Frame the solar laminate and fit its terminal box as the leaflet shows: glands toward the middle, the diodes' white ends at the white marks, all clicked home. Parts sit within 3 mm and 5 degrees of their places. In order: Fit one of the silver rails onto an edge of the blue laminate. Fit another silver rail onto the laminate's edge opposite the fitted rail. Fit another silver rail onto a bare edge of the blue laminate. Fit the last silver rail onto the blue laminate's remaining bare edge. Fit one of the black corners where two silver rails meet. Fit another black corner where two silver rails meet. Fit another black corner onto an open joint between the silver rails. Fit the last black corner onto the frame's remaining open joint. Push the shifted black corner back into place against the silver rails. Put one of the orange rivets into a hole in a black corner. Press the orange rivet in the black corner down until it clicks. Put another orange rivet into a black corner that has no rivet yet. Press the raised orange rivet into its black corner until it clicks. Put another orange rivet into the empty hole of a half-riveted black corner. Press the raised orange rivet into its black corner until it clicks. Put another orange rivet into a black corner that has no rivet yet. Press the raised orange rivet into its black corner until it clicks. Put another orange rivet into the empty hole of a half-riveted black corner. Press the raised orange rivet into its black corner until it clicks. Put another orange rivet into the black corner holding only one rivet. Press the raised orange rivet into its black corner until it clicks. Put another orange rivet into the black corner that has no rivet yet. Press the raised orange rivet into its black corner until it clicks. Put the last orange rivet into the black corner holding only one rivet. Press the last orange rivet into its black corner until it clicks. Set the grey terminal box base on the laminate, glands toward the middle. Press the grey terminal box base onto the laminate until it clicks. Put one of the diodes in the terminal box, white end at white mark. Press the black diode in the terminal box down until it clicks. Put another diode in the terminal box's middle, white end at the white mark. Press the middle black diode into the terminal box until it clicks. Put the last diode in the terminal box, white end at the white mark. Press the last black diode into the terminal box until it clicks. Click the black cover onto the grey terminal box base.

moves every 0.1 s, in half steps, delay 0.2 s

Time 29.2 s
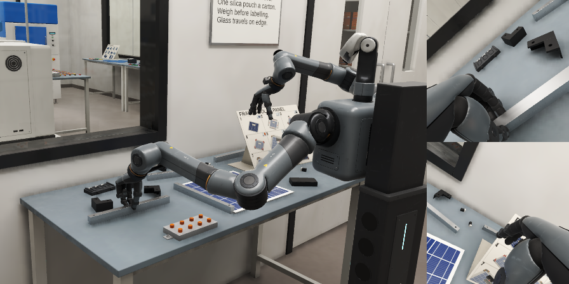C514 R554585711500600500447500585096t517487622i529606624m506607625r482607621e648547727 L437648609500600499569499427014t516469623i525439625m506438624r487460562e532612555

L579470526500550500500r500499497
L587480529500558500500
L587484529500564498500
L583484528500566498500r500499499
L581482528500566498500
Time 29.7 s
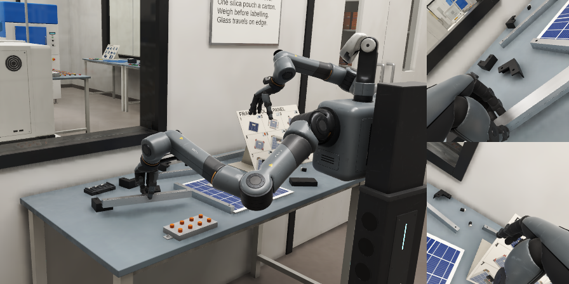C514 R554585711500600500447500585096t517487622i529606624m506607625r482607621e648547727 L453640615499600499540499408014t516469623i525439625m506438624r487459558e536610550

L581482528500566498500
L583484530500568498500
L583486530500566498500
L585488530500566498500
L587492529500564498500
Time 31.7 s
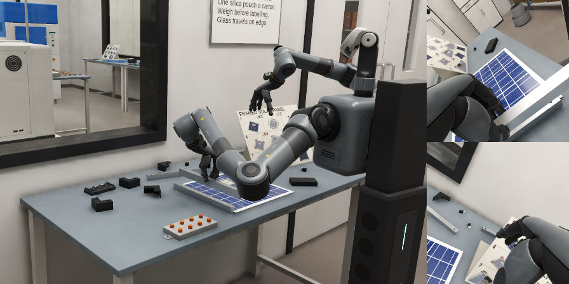C514 R554579711500600500447500585096t517487622i529606624m506607625r482607621e648542727 L502629633500600499426499432014t517469623i525439625m506439624r486457556e533602551

R500456500e500456500 L502456500e500458498
R500460500e500460500 L500458500e502458498
R500460500e500460500 L500458500e502458500
R502458498e500456500 L500456500e502456500
R502454498e500454500 L500454500e500456500
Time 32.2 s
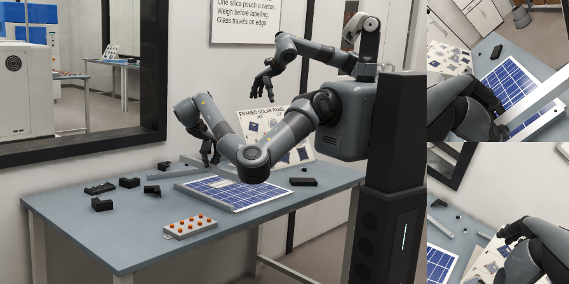C514 R554566711500600500447500585096t517487622i529606624m506607625r482607621e648530727 L502615632500600499427499432014t517469623i525439625m506439624r486457556e532590551

R502454500e500456500 L500454500e500456498
R500458500e500458500 L502456500e500458498
R500464500e500462500 L502462500e502460498
R500468500e500464502 L500468500e504462498
R502480500e500474502 L500480500e504472500
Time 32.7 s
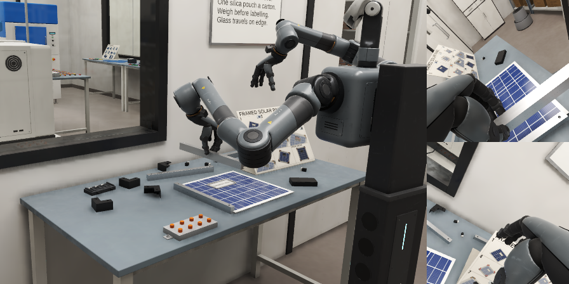C514 R554554710500600500447500585096t517487622i529606624m506607625r482607621e648518727 L502604632500600499427499432014t517469623i525439625m506439624r486457556e532578551

hold
hold
hold
hold
R500498500
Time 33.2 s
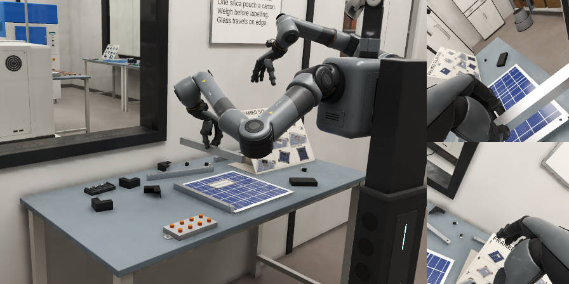C514 R555550710500600500447500585096t517487622i529606623m506607625r482607621e648513727 L502599632500600499427499432014t517469623i525439625m506439624r486457556e533573551

B502500497
B511500485
Lt502481494i499512496 B523499467
R499504510 L497502510 B534498449
L498502516 B542498438
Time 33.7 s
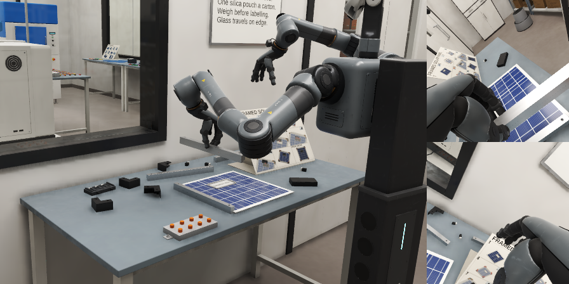C514 R555549712500600501448500585096t517487622i529606624m506607625r482607621e648513728 L502599635500600499426499433014t517469623i525439625m506439624r486457556e531573554

R502506516 L501500514 B546497435
R505500506 B545497437
B540498444
B531499459
B519499475
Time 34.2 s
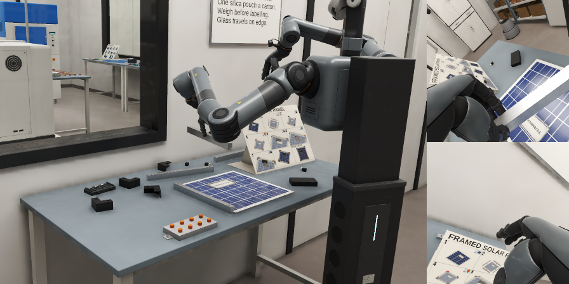C514 R569551749501600500468500595096t517487622i529606623m506607625r482607621e664513742 L500600685500600499413499451014t517469623i525439625m506439624r486457556e511573598

R497496490 L499496490
L497496488
hold
hold
R500502504 L502500504
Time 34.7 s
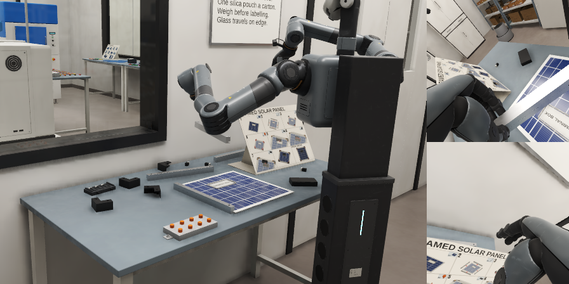C514 R577550761500600500476500597096t517487622i529606623m506607625r482607621e671513747 L502599703499600499409499459014t517469623i525439625m506439624r486457556e505573616

hold
hold
hold
hold
hold
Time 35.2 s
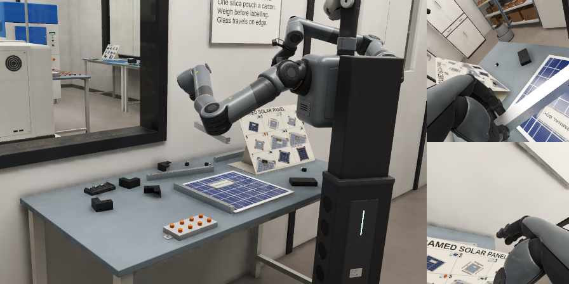C514 R576550761500600500476500597096t517487622i529606623m506607625r482607621e670513747 L502600703500600499409499459014t517469623i525439625m506439624r486457556e506573616

L507508493500508500500
L517518484500518500500
L527526473500532500500e496480482
L532532463500544500500e492468481
L540536458500556500500e488462485
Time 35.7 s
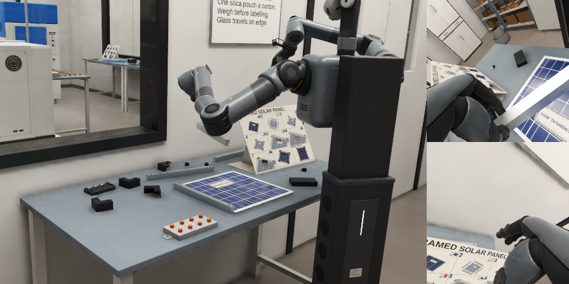C514 R576550760500600500476500597096t517487622i529606623m506607625r482607621e670513747 L504601701500600499406499465014t517469623i525439625m506439624r486457556e506573615

L546538459500564500500e481454496
L554534473500568498500e469442513
L559528488500570498500e465454536
L560524500500570500500e467472556
L559520510500568500500e465470574
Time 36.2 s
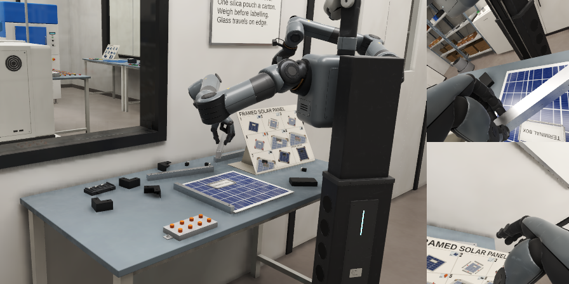C514 R576550760500600500476500597096t517487622i529606623m506607625r482607621e670513747 L515611691499600500401500516014t517469623i525439625m506439624r486457556e502562613

L556514517500568500500e470482581
L556514519500568500500e477492589
L556514519500568498500e485500594
L554516519500568498500e491506593
L556516519500570498500e499514595
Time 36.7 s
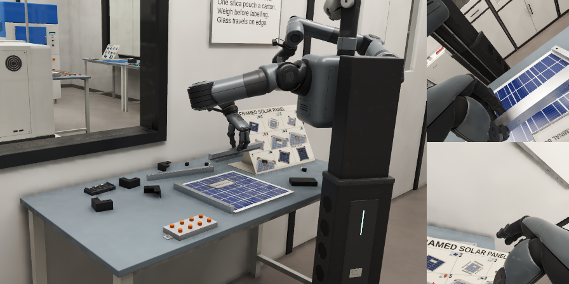C514 R576550760500600500476500597096t517487622i529606623m506607625r482607621e670513747 L531617694499600500432500573014t517469623i525439625m506439624r486457556e494556632

L556518519500568500500e508516598
L556522521500568500500e514516597
L554526521500568500500e520512597
L554532519500568498500e526508596
L552538517500568498500e530498596
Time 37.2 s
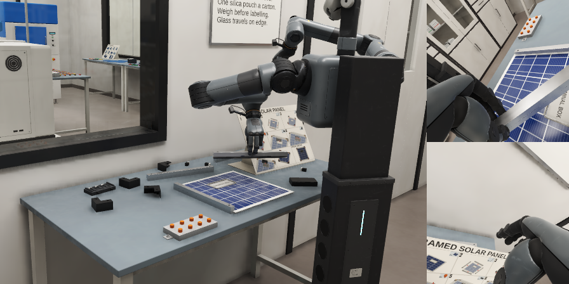C514 R576550760500600500476500597096t517487622i529606623m506607625r482607621e670513747 L545622700499600499490501599014t517469623i525439625m506439624r486457556e494559658

L544550514500568500500e535496591
L535560511500566500500e538494583
L525564506500558500500e537494569
L514560503500548500500e532490555
L506550501500532500500e524492540
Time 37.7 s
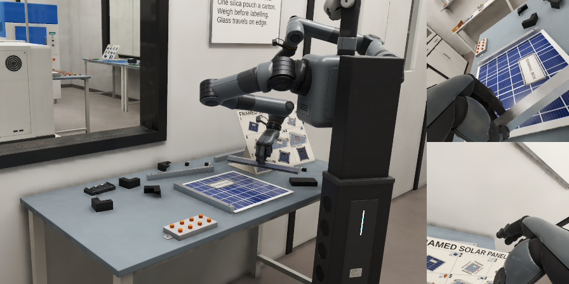C514 R576550760500600500476500597096t517487622i529606623m506607625r482607621e670513747 L558635704499600499552501586014t517469623i525439625m506439624r486457556e503560683

L502536500500518500500e516498522
L500518498500508500500
L500504498
hold
hold
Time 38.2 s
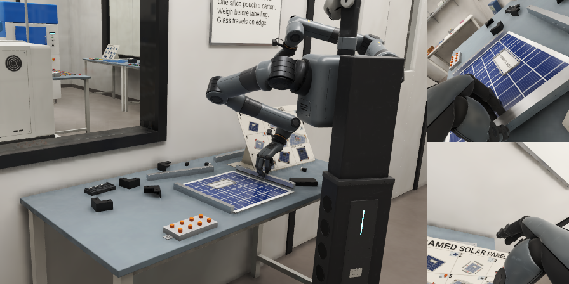C514 R576550760500600500476500597096t517487622i529606623m506607625r482607621e670512747 L560646705498600499573502568014t517469623i525439625m506439624r486457556e509559692

L500500500
L500504502502500498500
L500506502
L500508502
L500508500500498500500
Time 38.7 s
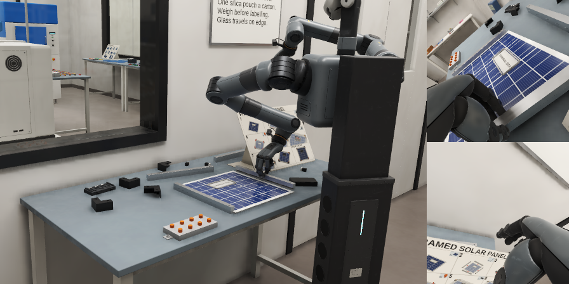C514 R576550760500600500476500597096t517487622i529606623m506607625r482607621e670512747 L560647705499600499573501568014t517469623i525439625m506439624r486457556e509559692

L498506498
L498504496
L495504494
L493502493
L493500493
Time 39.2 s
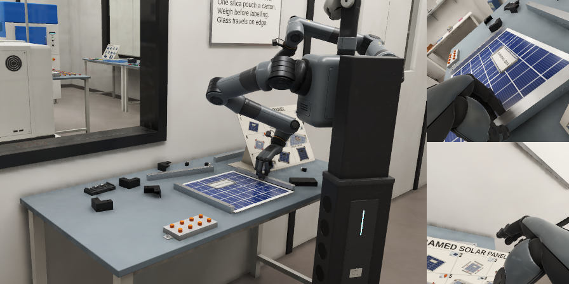C514 R576550760500600500476500597096t517487622i529606623m506607625r482607621e670512747 L559649705499600500572501569014t517469623i525439625m506439624r486457556e509560692

L493500493
hold
hold
hold
L500502500t502490497i500506498m500504498
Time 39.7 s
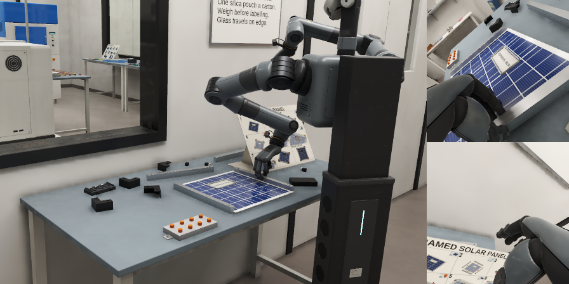C514 R576550760500600500476500597096t517487622i529606623m506607625r482607621e670512747 L558649704499600500572501569014t517469624i525439625m506439624r486457556e507560690

L500504500t500501500i500501500m500501500
L500502498i500499500m500499500
Lt500501500i500498500m500498500
L500500500t500501500i500497500m500497500
L500494500t500502500i500497500m500497500
L498480500t500508500i501491500m500492500r500502504
L494462501500496500500t500511500i501488500m500489500r500503506
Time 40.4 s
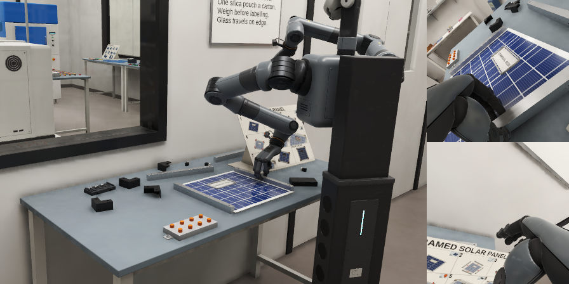C514 R576550760500600500476500597096t517487622i529606623m506607625r482607621e670512747 L558649704499600500572501569020t517472624i525436625m506436624r486457556e507560690

L480444504500484498500t500508500r500502507
L463434508500474500500r500501506
L435440515500462500500r500500504
L411456519500454500500m500499500r500500503
L398466522500448500500
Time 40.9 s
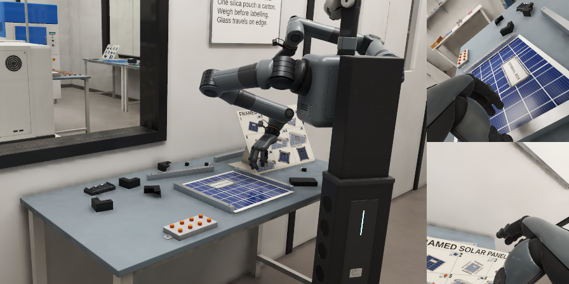C514 R576550760500600500476500597096t517487622i529606623m506607625r482607621e670512747 L552636705500600500562500578042t517482624i526424625m506425624r487460565e502552686

L396474524500444500500
L396476524498440500500
L396476524498440500500
L396476524500442500500
L394480525500442500500
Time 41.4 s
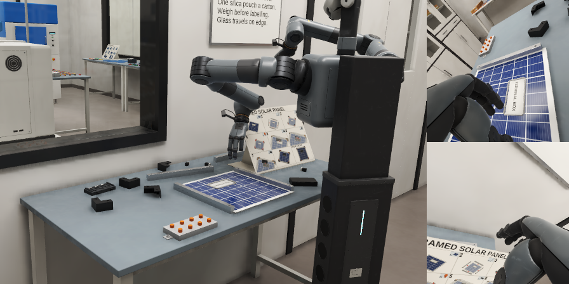C514 R576550760500600500476500597096t517487622i529606623m506607625r482607621e670512747 L524628711500600500514500599042t516483624i526424625m506424624r487460567e493538670

L390486525500442500500
L390492523500446500500e500494500
L398496522500456502500
L412500521500466502500
L435506515500478502500
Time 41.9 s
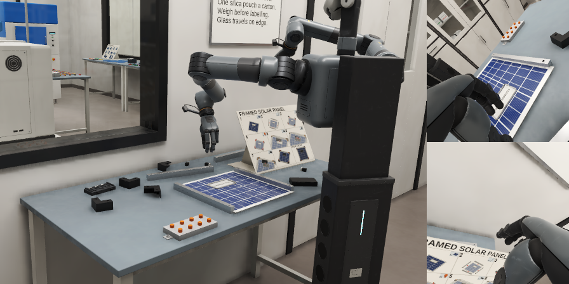C514 R576550760500600500476500597096t517487622i529606623m506607625r482607621e670513747 L495624717501600500463500593042t516483624i526424625m506424624r487460567e492534665

L457510510500488502500
L480506504500494502500
L496502500
hold
hold
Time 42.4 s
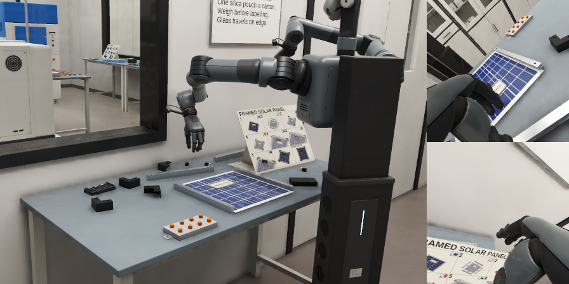C514 R576550760500600500476500597096t517487622i529606623m506607625r482607621e670513747 L482625720501600500449500586042t516483624i526424625m506424624r487460567e492537668

L500518500
L500538500
L500560500
L500572502
L502564500
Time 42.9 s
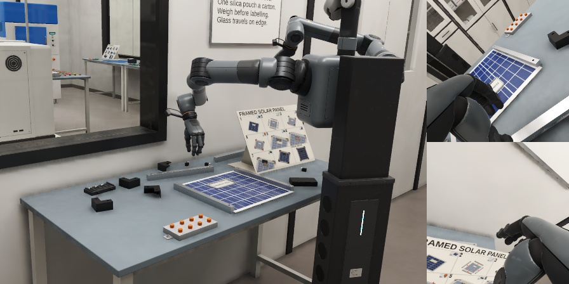C514 R576550760500600500476500597096t517487622i529606623m506607625r482607621e670513747 L482631720500600500449500586042t516483624i526424625m506424624r487460567e493539669

L502544500e508522519
L500522500
L500506500
hold
hold
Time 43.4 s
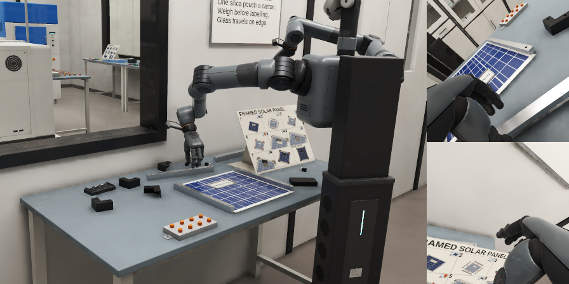C514 R576550760500600500476500597096t517487622i529606623m506607625r482607621e670513747 L482643720500600500449500586042t516483624i526424625m506424624r487460567e495547674

L500506502t500496500i500503500m500502500
L502514502500502500500t500494500i500505500m500504500
L502522502t500494500i500505500m500504500
L500524500t500495500i500505500m500504500
L500520500t500495500i499505500m500504500
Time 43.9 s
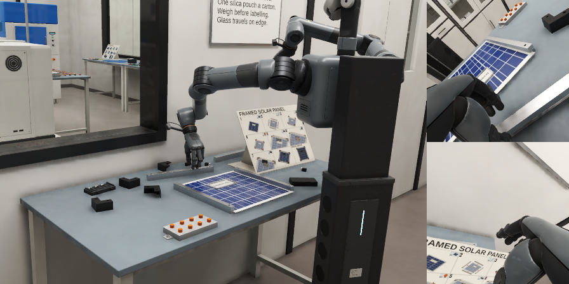C514 R576550760500600500476500597096t517487622i529606623m506607625r482607621e670513747 L483645720500600500450500586035t517478624i526427625m506427624r487460567e495548675

L500512498t500495500i499505500m500504501
L500506500t500495500i499505500m500504501
Lt500496500i499506500m500505500
Lt500495500i499506500m500506500
Lt500501500i499506500m500506500
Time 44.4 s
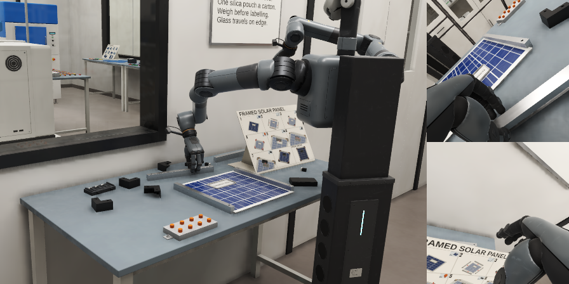C514 R576550760500600500476500597096t517487622i529606623m506607625r482607621e670513747 L483649720500600500450500586021t517471624i525435625m506433625r487460567e497551676

Li500501500m500506500
Lt501493498i500504498m500503498
Lt502480494i499508497m500505497r500500498
Lt503470489i499513495m500510495r500500497
Lt504469488i499515495m500513494r500500497
